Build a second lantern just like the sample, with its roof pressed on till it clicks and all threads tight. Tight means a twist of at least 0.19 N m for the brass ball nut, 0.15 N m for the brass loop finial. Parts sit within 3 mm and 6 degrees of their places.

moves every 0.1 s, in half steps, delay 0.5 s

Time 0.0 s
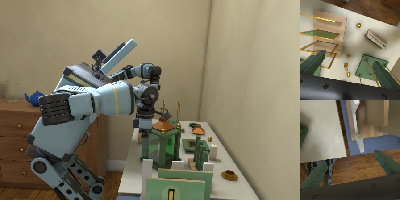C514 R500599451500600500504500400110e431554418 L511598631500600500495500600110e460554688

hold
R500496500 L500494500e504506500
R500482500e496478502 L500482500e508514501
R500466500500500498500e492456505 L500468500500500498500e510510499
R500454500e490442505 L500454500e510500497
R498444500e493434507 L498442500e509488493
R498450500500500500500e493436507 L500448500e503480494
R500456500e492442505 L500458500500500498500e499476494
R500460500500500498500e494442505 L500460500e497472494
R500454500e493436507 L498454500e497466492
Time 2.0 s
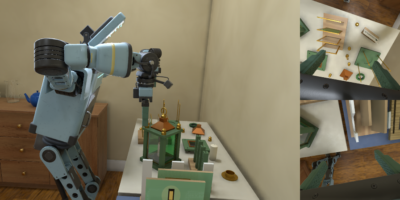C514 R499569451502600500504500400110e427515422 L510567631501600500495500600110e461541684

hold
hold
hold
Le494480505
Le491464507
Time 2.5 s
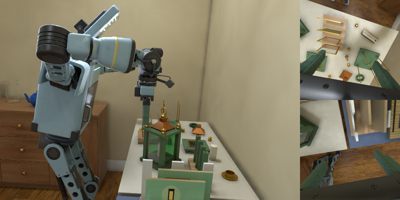C514 R500568451500600500504500400110e428505425 L511567631499600500495500600110e459539681

Le489460507
L498498500e488464505
Le490464503
Le490468503
hold
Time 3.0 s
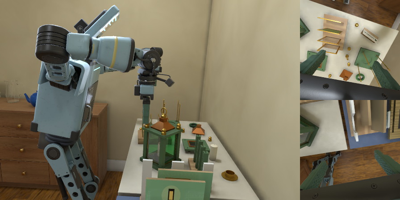C514 R500568451501600500504500400110e428505425 L511567631500600500495500600110e458535682

hold
hold
hold
L499494508
L500488520
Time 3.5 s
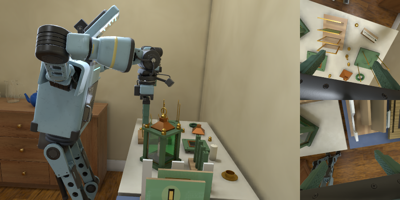C514 R500568451501600500504500400110e428505425 L511566631500600500495500600110e456528683

L502480540
L501472556
L501462572
L501458580
L503458582
L503462574e479484512
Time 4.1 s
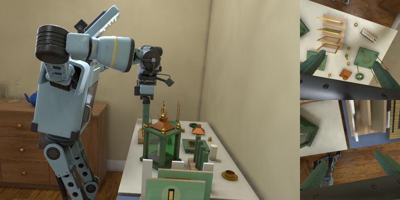C514 R500568451501600500504500400110e428505425 L511565633500600500495500600110e455527684

L501468560e477478510
L500474546e482478506
L501484532e490486503
L502490520
L501496510
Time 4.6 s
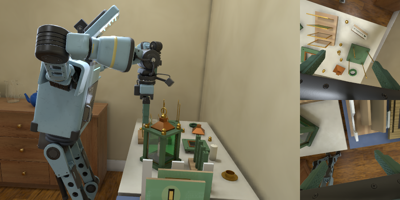C514 R500568451501600500504500400110e428505425 L511555654500600500495500600110e447525690

hold
hold
hold
hold
R500500498
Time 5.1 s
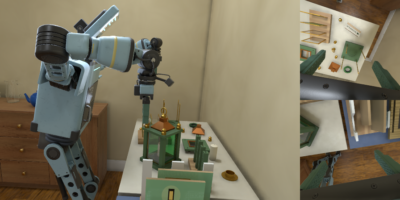C514 R500568451501600500504500400110e428505425 L511550664499600500495500600110e445522690

R496500496
R493500493
R491500489502500500500
R489500485e483504493
R484502483502502500500e481504494
R483502486504502500500e479512490
R480506484504500500500e475518486
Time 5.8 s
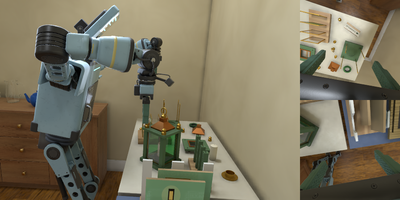C514 R499568450501600500504500400110e427506424 L511550664500600500495500600110e444522691

R480506484504500500500e475520486
R479508486506500499500e475522486
R479512488506498501500e477526486 L500502500
R479514490508496499500e477530486
R480516496508494499500e477534486
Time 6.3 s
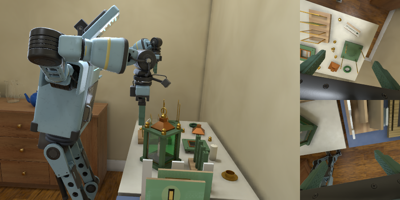C514 R496568447501600503503503400110e421509421 L511550664500600500495500600110e444522691

R480518500508494499500e479538486
R482520506508492501500e485540487
R485520511510490501500e491542489
R488524517510488499500e491548489
R490522523510486499500e495548490
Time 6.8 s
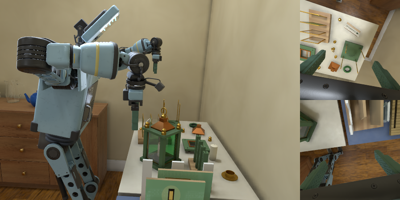C514 R491571443501600508505508400110e416515418 L511550664500600500495500600110e444522691

R493522529510482499500e505546493
R499520534510480499500e512546495
R502516540510478497500e518548496 Le498498500
R502518544508476497500
R506512548506476497500
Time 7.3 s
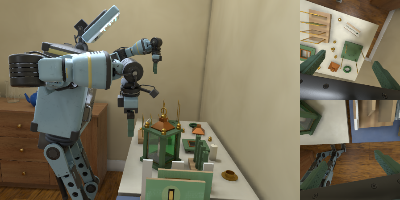C514 R486576445501599517513517402110e412526415 L511550664500600500495500600110e444522691

R507508550506474497500e537536505
R509504551504472496500e535528505
R509500553501470494500e541522508
R509498551500470496500e541518508
R509496549498470496500e543512510
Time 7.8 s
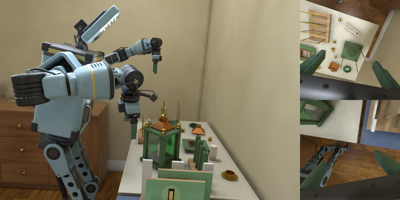C514 R486582456498597526534525409110e417541414 L511550664500600500495500600110e444522691

R508492547497470494500e543506512
R508492545495472494500e545500514
R506490542493472493500e541496514
R505486538491472493500e539490514
R505484534491474493500e540486516
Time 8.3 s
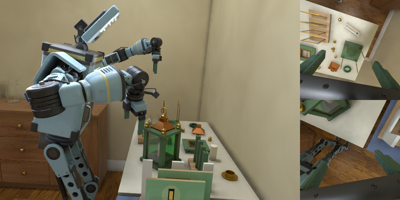C514 R488582470495596527558525422110e428546416 L511549664500600500495500600110e444522691

R505488530489476495500e537484515
R504488526489478495500e534482515
R504486522489480495500e530478515
R502486520489482495500e525482512
R501488516489484495500e523482512
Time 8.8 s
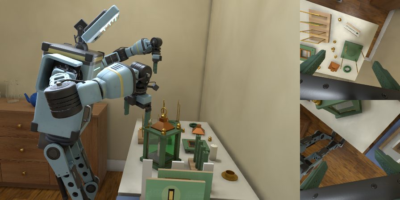C514 R490579481495598519578516440110e439545420 L511549664500600500495500600110e444522690

R501490512491486495500e517482510
R501488510492488497500e515482509
R501492508494490497500e513486509
R503494506494492497500e511488507
R502494504496494498500
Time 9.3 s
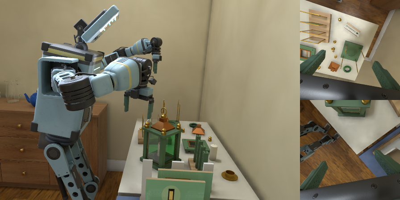C514 R490576487497600508589507455110e447540424 L511550664500600500495500600110e444522691

hold
R500498502
hold
hold
hold
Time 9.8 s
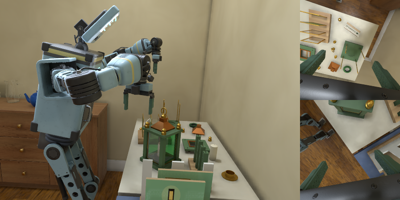C514 R491573490500600501593500463110e451536426 L511550664500600500495500600110e444522691

R507500489498500500460
R516502476498500498460
R530502457500500498460
R539500444500500500472
R541500442
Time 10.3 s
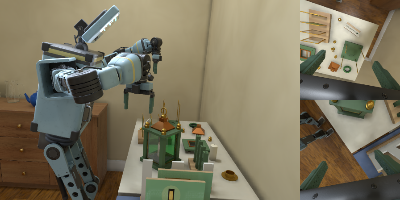C514 R491573490500600501593501464110e451536426 L511550664500600500495500600110e444522691

R538500450
R527500463
R516500478
R507500489
hold
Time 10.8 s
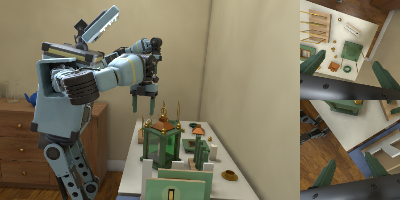C514 R498573480500600500593500464068e448537425 L511550664500600500495500600110e444522691

R500500500
hold
B501500501
B508501508
B521503521
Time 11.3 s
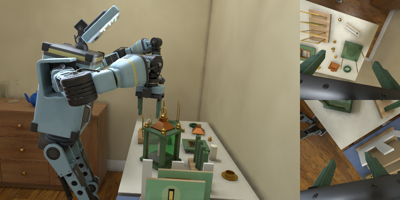C514 R503573473500600500593500464068e447538424 L511550664500600500495500600110e444522691

B535505537
B547507549
B555508557
B559509560
B558509560
B552509555
B543507546
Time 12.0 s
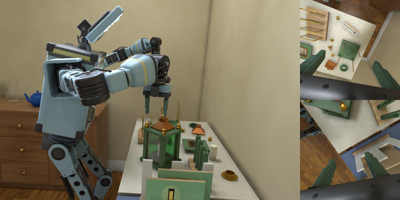C514 R519573483501600500596499471068e474538432 L512549674500600500487500599110e444522697

B531505533
B517502518
hold
hold
hold
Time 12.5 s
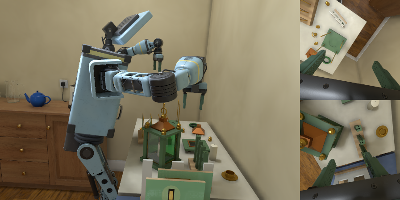C514 R563573520500600500600500493068e527538458 L516550704500600500466500594110e443522711

hold
hold
hold
hold
hold
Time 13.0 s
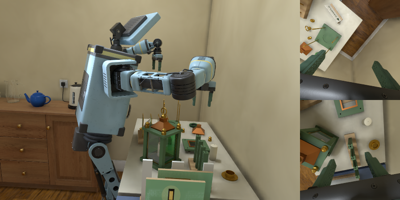C514 R570573527500600500600500497068e534537463 L514549710500600500462500592110e443522713

R506510495
R515524491
R526542482
R538558472
R547574466
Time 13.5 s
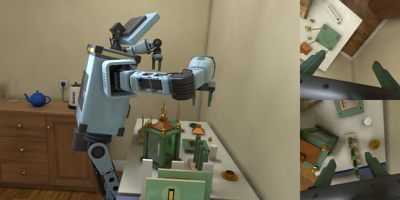C514 R570573528500600500600500497068e534538463 L515550710500600500462500592110e443522713

R553582463
R553584461
R553582461
R555582461
R553584463e509518513
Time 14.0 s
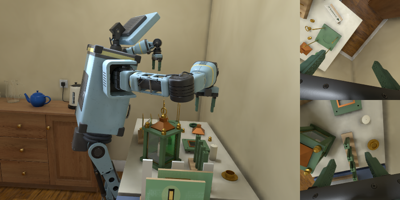C514 R576581524500600500600500497068e533540462 L515550711500600500462500592110e443522713

R553584463e514518517
R555584463
R553586463
R553582465
R544586472
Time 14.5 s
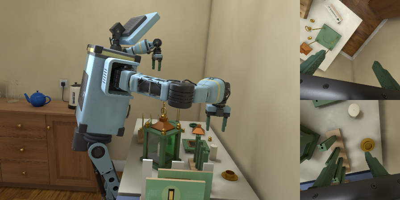C514 R592606513500600500600500497068e534548463 L515550710500600500462500592110e443522713

R534586479
R521576488
R512562495
R504542500
R502526500
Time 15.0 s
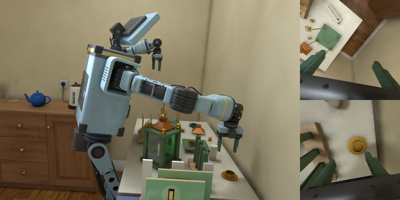C514 R606629503500600500600500497068e539556471 L515549710500600500462500592110e443522713

R500512500
hold
hold
hold
R502508500
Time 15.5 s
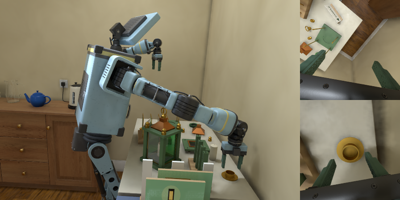C514 R610646501500600500600500497068e542564478 L515550710500600500462500592110e443522713

R502520502
R500532502
R500538502e506514522
R500532500
R500520500
hold
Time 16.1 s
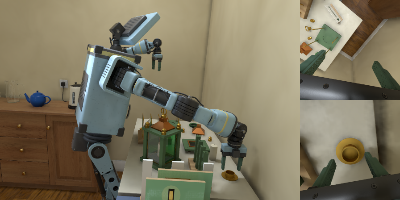C514 R610647500500600500600500497068e542564478 L515550710500600500462500592110e443522713

hold
R502500502500500500460 L500500500
R500500500500500500460
R500500500500500500460
R500500500500500500460
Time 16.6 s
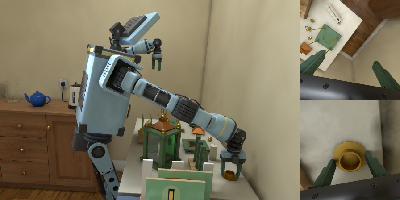C514 R610655501500600500600500497068e542568482 L515550710500600500462500592110e443522713

R500500500500500500490
R500500500500500500490
R500500500500500500490
hold
hold
